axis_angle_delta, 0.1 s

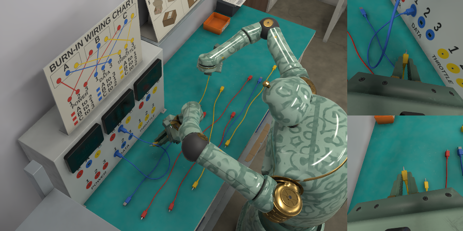R 512 -449 119, 3 -67 -74, -100 -5 0, 14. L 615 11 77, 57 35 -74, 58 -82 5, 14. Base. Camera 279 825 1369, 19 -59 -78, -95 -32 0

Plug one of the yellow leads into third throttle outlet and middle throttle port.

right position: 0.9 3.9 3.8; rotation: -0.02 0.03 1.00 9.7; gripper: 0.0
left position: 0.2 0.2 2.6; rotation: 0.06 0.02 -1.00 6.9; gripper: 0.0
base: 0.0 0.0 0.0
